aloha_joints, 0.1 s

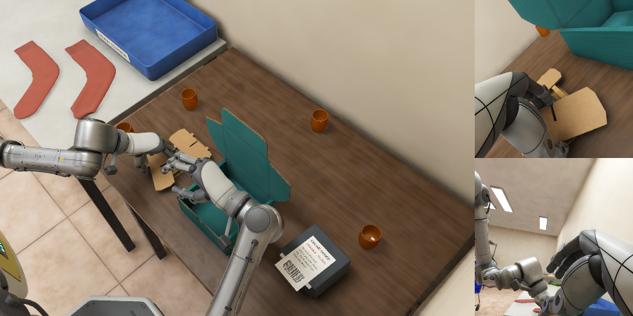R joints 15 22 -11 104 119 -78 -45, 456 -35 204, -40 81 -44, 22 55 81, 36, tips 14 25 134, 26 77 135, 7 77 135, -11 43 71. L joints 8 33 -47 119 1 -67 44, 498 146 19, 5 -2 -100, -96 27 -5, 43, tips 13 -20 134, 26 -79 136, 7 -78 135, -11 -44 71. Torso joints 812. Base. Camera 258 -559 1022, 34 47 -82, 74 -67 -7
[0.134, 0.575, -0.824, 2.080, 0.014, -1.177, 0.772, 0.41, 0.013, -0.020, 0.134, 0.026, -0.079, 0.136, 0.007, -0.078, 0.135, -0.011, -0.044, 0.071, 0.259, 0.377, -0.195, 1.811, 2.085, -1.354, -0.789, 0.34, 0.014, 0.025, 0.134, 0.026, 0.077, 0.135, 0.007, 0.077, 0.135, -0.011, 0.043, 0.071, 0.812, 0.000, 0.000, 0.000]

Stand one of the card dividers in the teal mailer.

[0.134, 0.576, -0.823, 2.087, 0.011, -1.182, 0.772, 0.24, 0.013, -0.026, 0.133, 0.025, -0.076, 0.135, 0.007, -0.073, 0.134, -0.011, -0.044, 0.068, 0.259, 0.377, -0.195, 1.810, 2.085, -1.354, -0.789, 0.35, 0.015, 0.025, 0.134, 0.026, 0.077, 0.135, 0.007, 0.077, 0.135, -0.011, 0.043, 0.072, 0.812, 0.000, 0.000, 0.000]
